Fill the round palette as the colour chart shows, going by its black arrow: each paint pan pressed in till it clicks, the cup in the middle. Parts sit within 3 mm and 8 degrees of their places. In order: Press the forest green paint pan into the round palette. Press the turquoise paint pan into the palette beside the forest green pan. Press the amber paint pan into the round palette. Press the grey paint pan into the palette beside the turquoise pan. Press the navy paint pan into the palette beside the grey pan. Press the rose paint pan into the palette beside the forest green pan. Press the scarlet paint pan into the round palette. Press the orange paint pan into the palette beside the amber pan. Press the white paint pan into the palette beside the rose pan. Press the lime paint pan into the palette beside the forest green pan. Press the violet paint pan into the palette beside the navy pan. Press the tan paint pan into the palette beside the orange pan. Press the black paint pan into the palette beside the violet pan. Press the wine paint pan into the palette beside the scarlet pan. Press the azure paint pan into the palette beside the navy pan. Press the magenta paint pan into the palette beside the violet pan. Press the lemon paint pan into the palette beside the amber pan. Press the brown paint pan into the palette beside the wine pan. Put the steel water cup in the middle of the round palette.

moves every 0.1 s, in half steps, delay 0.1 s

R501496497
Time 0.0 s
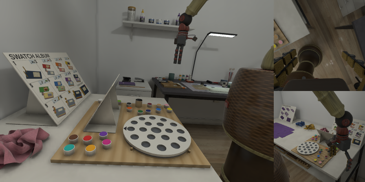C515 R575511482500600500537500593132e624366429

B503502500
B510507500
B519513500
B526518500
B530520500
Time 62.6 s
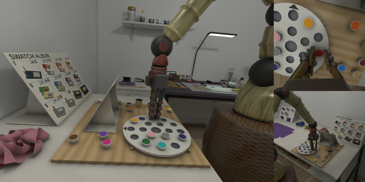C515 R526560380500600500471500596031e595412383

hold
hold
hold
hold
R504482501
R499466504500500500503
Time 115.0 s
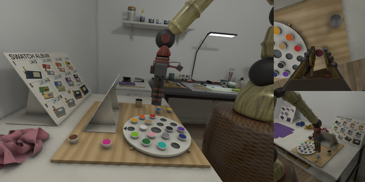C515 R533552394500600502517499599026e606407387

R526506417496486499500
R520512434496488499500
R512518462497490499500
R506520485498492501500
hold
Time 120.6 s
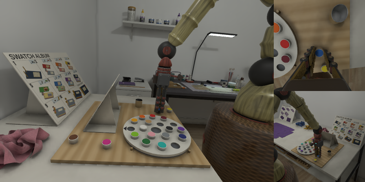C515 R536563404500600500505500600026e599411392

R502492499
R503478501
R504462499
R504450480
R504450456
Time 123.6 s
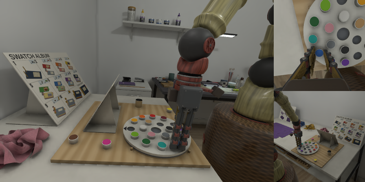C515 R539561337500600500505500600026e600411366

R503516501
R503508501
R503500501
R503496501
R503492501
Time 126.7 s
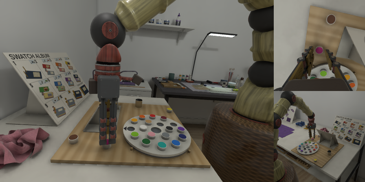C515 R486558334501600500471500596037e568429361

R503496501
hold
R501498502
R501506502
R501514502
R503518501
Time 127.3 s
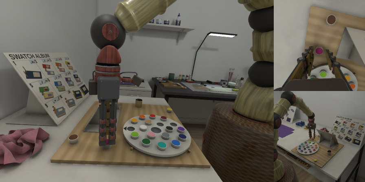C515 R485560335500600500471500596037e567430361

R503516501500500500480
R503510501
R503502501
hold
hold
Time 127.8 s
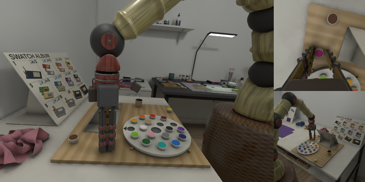C515 R485563335501600500471500596036e566432361

hold
hold
hold
R503492501
R503476501
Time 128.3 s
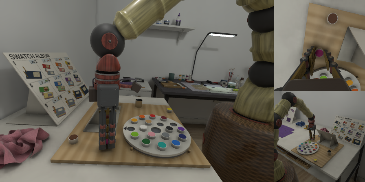C515 R485563335501600500471500596026e566432361

R505460502
R523450511
R544450523
R566462539
R582478548500500500500
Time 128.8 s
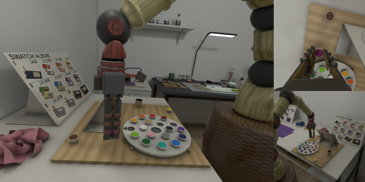C515 R491553338500600500471500596026e576422365

R592492553
R592496553
R592498553
R592496553
R592496553
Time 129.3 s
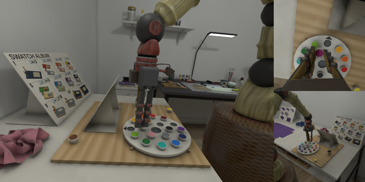C515 R515552352499600500471500596026e594412373

R592496553
R592498553
R590498552
R579504545
R566512539
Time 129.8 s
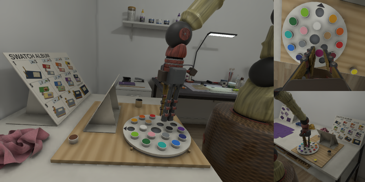C515 R539552366499600500471500596026e611406379

R539518522
R516518509
R505512502
hold
hold
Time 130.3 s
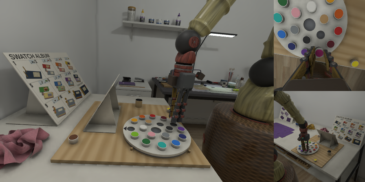C515 R546557370500600500471500596026e611406380

hold
R504504501
R506510498
R506512498
R504512499
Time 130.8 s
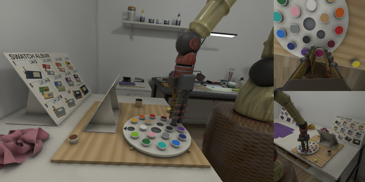C515 R546558369500600500471500596026e610407380

R503514501
R501516502
R503514501
R503512501
R503506501
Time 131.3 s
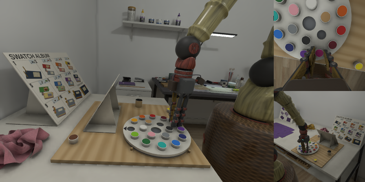C515 R546561369500600500471500596026e608408379

R503498501
R503492501
R503490501
R503488501
hold
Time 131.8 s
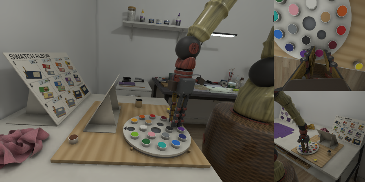C515 R546561369500600500471500596026e609408379

hold
R503492501500500500510
R503494501500500500508
hold
hold
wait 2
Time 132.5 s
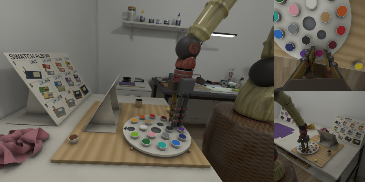C515 R546560369500600500471500596032e609408379

hold
hold
R503482501
R504466505
R507460532498500501503
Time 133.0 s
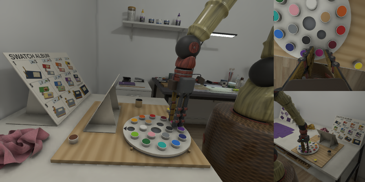C515 R546558369500600500471500596034e612407380

R510468560
R512482585500500500500
R515494599
R515498605502500499503
R514500603
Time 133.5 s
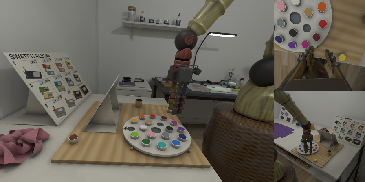C515 R549553388500600499471501596037e617405386

R512506591
R511514575
R508518548
R506518523
R505512509
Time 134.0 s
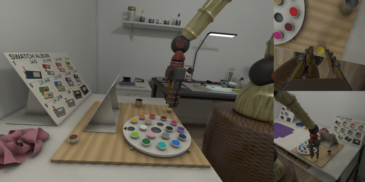C515 R551557407500600499471501596037e614406391

R503502503
hold
hold
R502508499
R501518497
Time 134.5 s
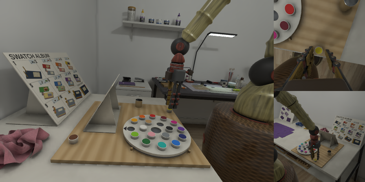C515 R551558408500600500471500596037e613407392

R501522497
R502518499500500500480
R504510501
R503502501
hold
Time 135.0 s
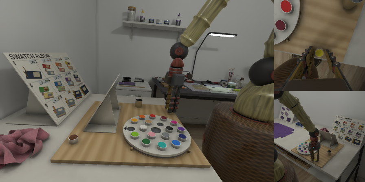C515 R551563407501600500470500596036e609408392

hold
hold
hold
R503496501
R503492501
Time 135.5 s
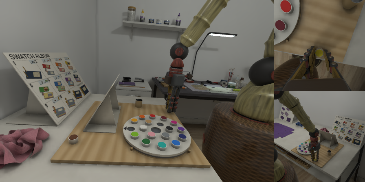C515 R551563407500600500471500596026e609408392

R503478501
R499462498
R488452483
R471450465
R450464445500500500500
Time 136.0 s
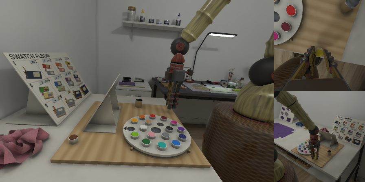C515 R549555405500600500471500596026e615405390

R436482431
R432494424
R431498422
R433498422
R431498422
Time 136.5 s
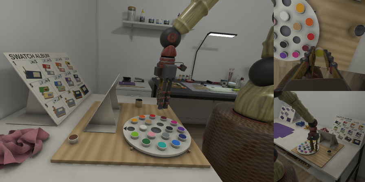C515 R532552386501600501471499596026e603408384

R431498422
R429498423
R430498425
R434500425
R441506434
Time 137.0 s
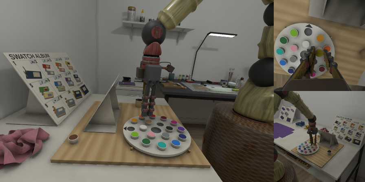C515 R512552365501600501471499596026e589414376

R451512445
R470518468
R490518489
R502510499
hold
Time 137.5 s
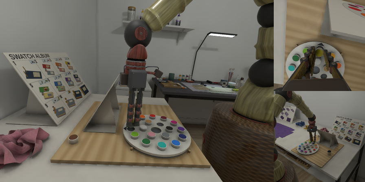C515 R503556355500600500471500596026e582419372

R503498501
hold
hold
hold
R501502504
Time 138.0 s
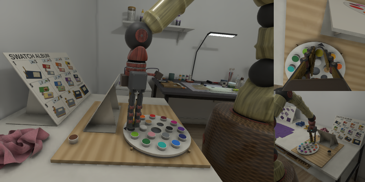C515 R503557355500600500471500596026e581419372

R500510506
R502514506
R503512501
R503512501
R503516501
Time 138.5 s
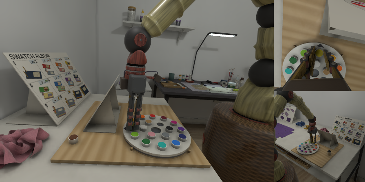C515 R503560356500600500471500596026e579421372

R503514501
R501514502
R501508502
R501498502
R503494501
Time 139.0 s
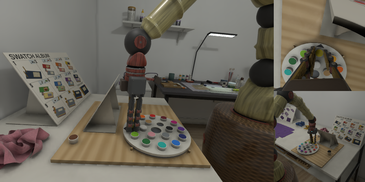C515 R503561356500600500471500596026e579421372

R503492501
R503490501
hold
hold
R501494502500500500510
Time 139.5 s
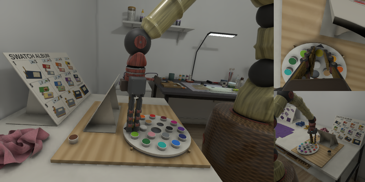C515 R503561356500600500471500596026e579421372

R501496502500500500508
hold
hold
hold
hold
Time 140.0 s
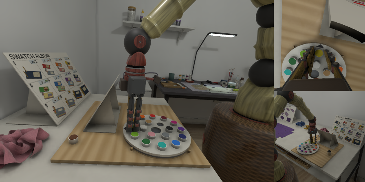C515 R503561356500600500471500596034e579421372

Re488494496
hold
hold
hold
hold
R504480501
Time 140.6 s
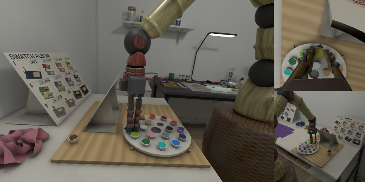C515 R503561356500600500471500596034e579420372

R505464496500500500503
R507460470
R509468440
R499480416
R482492411
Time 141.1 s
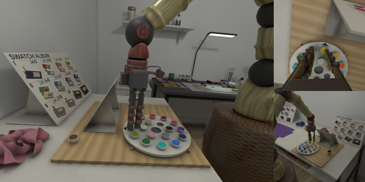C515 R504553347500600500471500596036e582418367

R448498435
R415498468
R399496495
R396496506
R396496510
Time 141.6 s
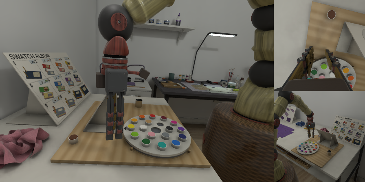C515 R485553335501600501471500596037e567429362

R400498509
R412506507
R428512506
R455516505
R480516503
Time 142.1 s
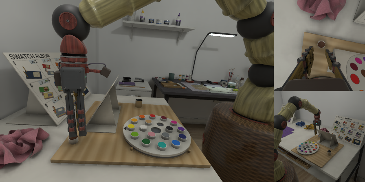C515 R460556337501600500471500596037e553444362

R496508501
hold
hold
hold
R501508504
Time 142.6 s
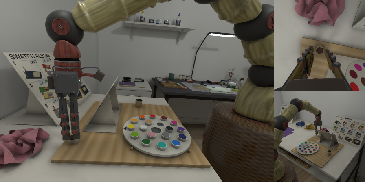C515 R459558337500600500471500596037e552445362

R502518506
R501522504
R503516501501500502480
R504508501
R504502501
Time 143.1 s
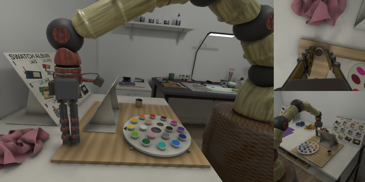C515 R459563337500600501471499596037e551447361

hold
hold
hold
hold
R503494501
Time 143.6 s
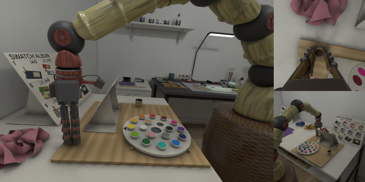C515 R459563337500600501471499596026e551447361

R503490501
R503476501
R507462502
R527448499498498501500
R556446498499496498500
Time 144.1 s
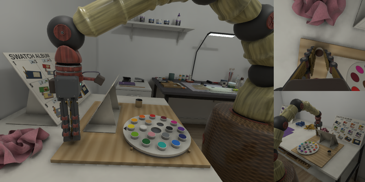C515 R459558337499600500470499596026e554442362

R585460494499494498500
R603480492500494500500
R614494493
R614496495501496497500
R612496500501494496500
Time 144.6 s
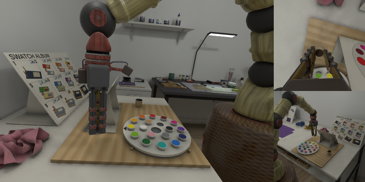C515 R484552336499600500467499594026e572425363

R611496508499494498500
R607496529499494498500
R602496550499494498500
R587496569499494498500
R577496582501494497500
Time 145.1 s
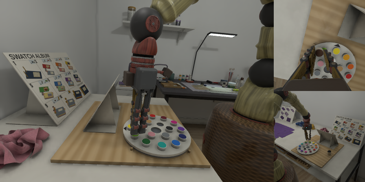C515 R512552343499600500461500592026e591414369

R570496588501494497500
R568498589
R561504580502496499500
R552510565502494499500
R531518540
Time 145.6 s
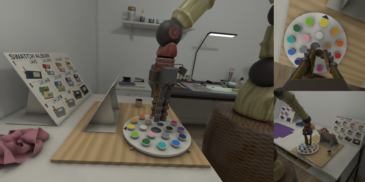C515 R530553365499600499457501590026e603408378

R513518519504496499500
R504512505
R502502499500500500500
hold
hold
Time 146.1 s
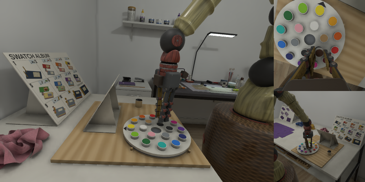C515 R532556368500600500455500589026e602409379

R504504501
R503512497
R503514497
R502512499
R503514501
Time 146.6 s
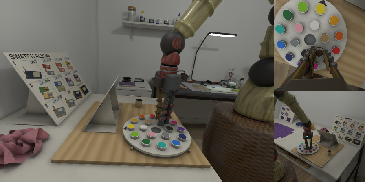C515 R532559368500600500455500589026e599410378

R503516501
R503514501
hold
R503506501
R503498501
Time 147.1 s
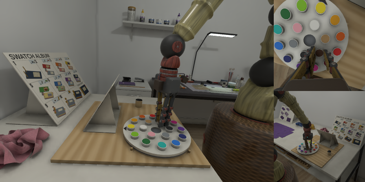C515 R532561368500600500455500589026e598411378

R503494501
R503490501
hold
hold
R503492501500500500510
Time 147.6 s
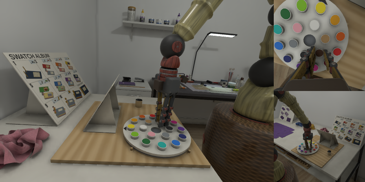C515 R532561368500600500455500589026e599411378

R503494501500500500508
hold
hold
hold
hold
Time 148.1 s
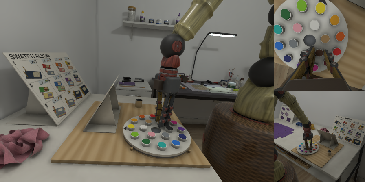C515 R532560368500600500455499589034e599411378

hold
R503498501
hold
hold
R503480501
R500464506500500500516
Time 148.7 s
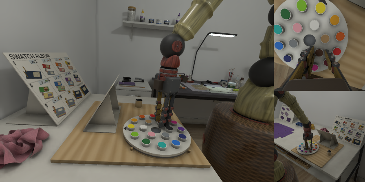C515 R532560368500600500455500589034e600410378

R491454529
R479458556
R467472581
R459488597
R457496603
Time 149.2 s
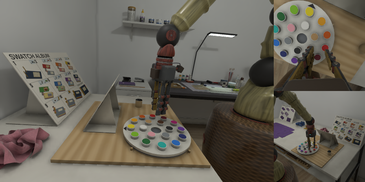C515 R527551381500600500455500589041e600409384

R458498605
R458498605
R459498603
R464498593
R470498578
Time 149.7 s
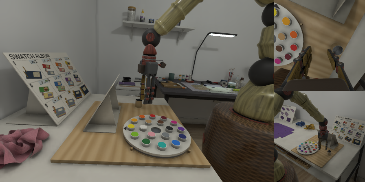C515 R515552408500600499455501589050e591413395

R478500554
R488500532
R496500514
hold
hold
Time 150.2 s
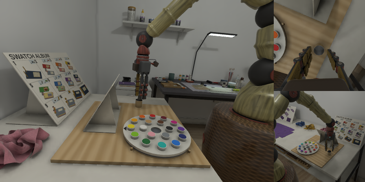C515 R510552418500600500455500589050e588415398

hold
R503508501
R502518499
R504526499
R502528499
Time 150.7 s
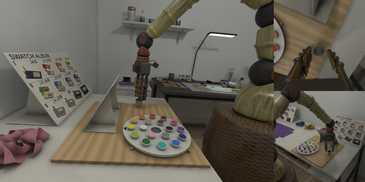C515 R510555418500600500455500589050e586416398

R503522501
R503512501500500500477
R503504501
hold
R503498501
